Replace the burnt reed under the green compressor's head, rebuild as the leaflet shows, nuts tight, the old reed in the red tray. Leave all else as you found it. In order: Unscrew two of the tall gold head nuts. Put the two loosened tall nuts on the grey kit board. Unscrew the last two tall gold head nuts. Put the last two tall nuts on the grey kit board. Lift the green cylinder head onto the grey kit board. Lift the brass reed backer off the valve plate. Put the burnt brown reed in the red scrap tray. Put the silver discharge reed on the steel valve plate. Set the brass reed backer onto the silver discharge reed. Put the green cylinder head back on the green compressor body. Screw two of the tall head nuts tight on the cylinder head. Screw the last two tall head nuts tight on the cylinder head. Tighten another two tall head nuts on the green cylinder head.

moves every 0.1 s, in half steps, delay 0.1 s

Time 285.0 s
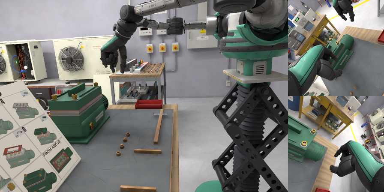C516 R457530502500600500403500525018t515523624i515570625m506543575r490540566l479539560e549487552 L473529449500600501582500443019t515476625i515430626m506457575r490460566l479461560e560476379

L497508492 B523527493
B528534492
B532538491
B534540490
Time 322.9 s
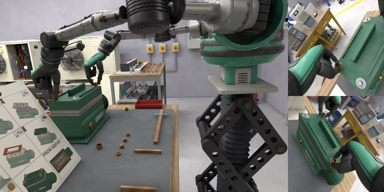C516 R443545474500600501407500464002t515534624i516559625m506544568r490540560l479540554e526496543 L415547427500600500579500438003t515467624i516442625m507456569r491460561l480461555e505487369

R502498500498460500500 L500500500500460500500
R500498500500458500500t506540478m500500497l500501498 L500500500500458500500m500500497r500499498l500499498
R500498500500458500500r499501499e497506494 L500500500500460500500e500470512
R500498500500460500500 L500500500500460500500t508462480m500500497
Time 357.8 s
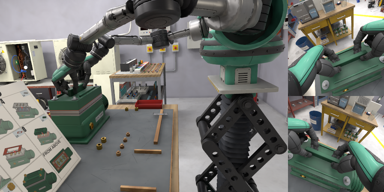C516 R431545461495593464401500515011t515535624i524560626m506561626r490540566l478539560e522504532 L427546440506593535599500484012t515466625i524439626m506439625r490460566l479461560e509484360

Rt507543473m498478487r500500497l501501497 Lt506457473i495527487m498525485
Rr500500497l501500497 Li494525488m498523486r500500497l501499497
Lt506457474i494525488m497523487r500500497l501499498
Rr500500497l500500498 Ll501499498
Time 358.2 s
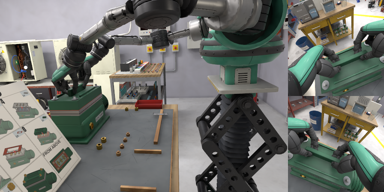C516 R431545461495593464401500515007t515537624i524559625m507559624r490540562l479540556e522504532 L427547440506593535599500484007t515464624i524442625m507442625r490460563l479460557e509484360

Lm498524486r500500497l500500498
R502494500500500502500r500500497l500500498 L502494500
R504488499501500504500 L504490499500500502500r500500497l500500498
R504484499501500506500r500501498l500501498 L504484499501500506500
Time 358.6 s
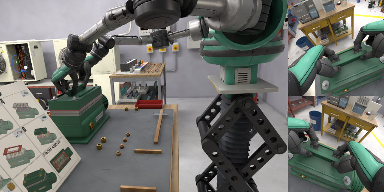C516 R431545461494593464401500515007t515537624i524559625m507559624r490540559l479540554e522504532 L427546440506593535599500484007t515464624i524442626m506442625r490460560l479460554e509484360

R506476499501498508500 L506478499501500508500i494525487r500499498l500499498
R506466499 L508468499
R506456499r499501499l500501499e499478506 L506456499501500504500
R506442501499500504500 L506442499t507456473i494525488r499499499l500499499
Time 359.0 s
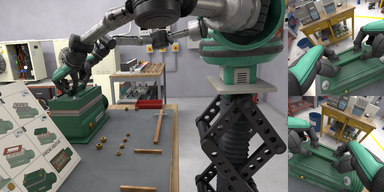C516 R431545461492593465401497515007t515536624i524559625m507559625r491541557l479540552e523504533 L427546440503593535599503485008t515465624i524442626m506442625r491459557l478459552e510483359

R508432501 L508432501
R510420503t507543473r500501499 L510422499
R508426503 L510428499r500499499e506474497
R507438503 L508442497e506478497
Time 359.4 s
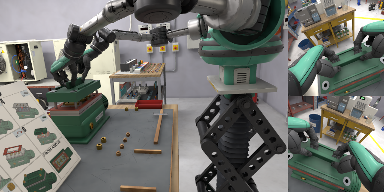C516 R431536461491593465401496515007t515536624i524559625m507559625r490542556l478541551e522500534 L427537440502593536599503485008t515465624i524443626m506443625r490458556l478458551e511480358

R508458503 L508458497e502488500
R508470503 Le500496500
L508478497
hold
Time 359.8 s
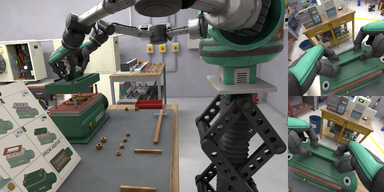C516 R431530461491593465401496515007t515536624i524559625m507559625r490542556l478541551e522498534 L427531440502593536599504485008t515465624i524443626m506443625r490458556l478458551e511478358

hold
R519482505 L516484500
R527482508 L527484504
R544482514 L544484510
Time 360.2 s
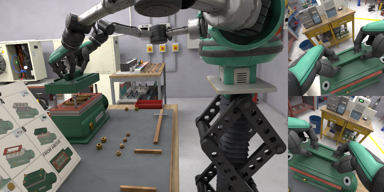C516 R431529461491593465401496515007t515536624i524559625m507559625r490542556l478541551e522498534 L427531440502593536599504485008t515465624i524443626m506443625r490457556l478458551e511478358

R563482519 L563482515e512490484
R583482526 L582482520e517486479
R593480531e540500563 L595480524e519484479
R600482532e544500564 L599482528e515488480
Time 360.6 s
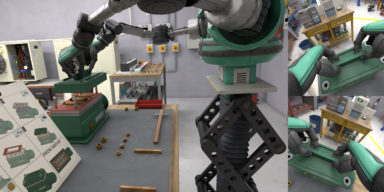C516 R440529464490593465401496515007t515536624i524559625m507559625r490542556l478541551e527498543 L436531443502593536599504485008t515465624i524443626m506443625r490457556l478458551e514476354

R600482532e548496562 L599484528e514490484
R600486532e551496557 L597486526e513492490
R597490530e553498555 L597492524e509494493
R591506529e554504549 L590506523e504500497
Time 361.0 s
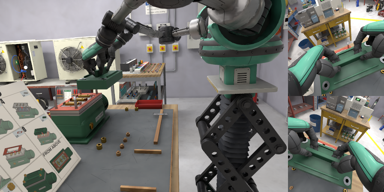C516 R459529471490593465401495515007t515536624i524559625m507559625r490542556l478541551e536499555 L455531449502593536599504485008t515465624i524443626m506443625r490457556l478458551e517475351

R583526526e551510541 L580526521e494508503
R561552519e541518528 L559554514e487522506
R538570511e529526516 L535570507e483532511
R517582504e517532504 L516582500e485538510
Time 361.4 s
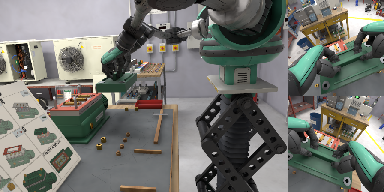C516 R473534475490593465401495515007t515536624i524559625m507559625r490542556l478541551e546502563 L469536454502593536599504485008t515465624i524443626m506443625r490458556l478458551e516477351

R508584501e512534498 L505582495e486542512
R506580499e507532495 L503582495e488544512
R508580501e507532493 L506580497e488544516
R510572501e505530491 L508576497e490542518
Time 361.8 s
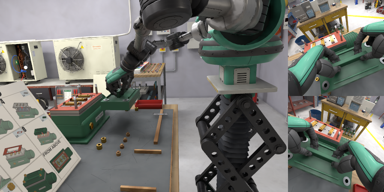C516 R475553476490593465401496515007t515536624i524559625m507559625r490542556l478541551e549509563 L471554454502593536599504485008t515465624i524443626m506443625r490457556l478458551e513486353

R510564501e505528491 L508566497e494540515
R508548501e503522492 L505548495e496532513
R508532501e501514492 L505532495e497524510
R506516499e499508496 L503518495e499514508
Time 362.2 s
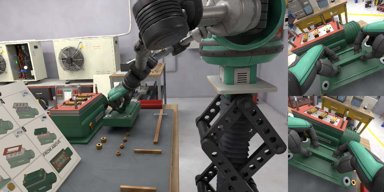C516 R475572476491593465401496515007t515536624i524559625m507559625r490542556l478541551e550516561 L472573454502593535599503485008t515465624i524443626m506443625r490457556l478458551e511495356

R508510499e499506496 L505512495500500502500e499512508
R508506501e499506496 L506506497e501508506
R508502501e500502498 L506502497e501506506
Re500500498 Le498502502
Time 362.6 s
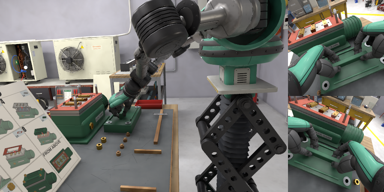C516 R475578476490593465401496515007t515537624i524559625m507559625r490542556l478541551e550518561 L472579454502593536599504485008t515465624i524443626m506443625r490457556l478458551e511498357

R506494501
hold
hold
R504486501 L504486497
hold
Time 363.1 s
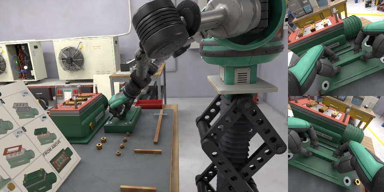C516 R475578476490593465401495515007t515537624i524559625m507559625r490542556l478541551e550518561 L472579454502593536599504485007t515465624i524443626m506443625r490457556l478458551e511498357

hold
hold
R506484501 L506486497
hold
hold
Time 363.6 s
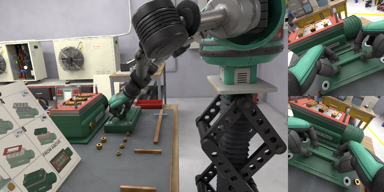C516 R475578476491593465401496515007t515537624i524559625m507559625r490542556l478541551e550518561 L472579454502593536599504485007t515465624i524443626m506443626r490457556l478458551e511498357

hold
L506486497
R506484501
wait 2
R506496499t505537480i496480491m498482490r500501500 L506496499t505462480i495520490m499519489
R506500499t502515495i498492497m499493497 L504500499t502485495i498508497m500508496
R506502499t500499500i500501500m500501500r500499500 L504500499t499500500i499499500m500499500
R504504497i500501500m499501500r500499500 Lt499501500i497499500
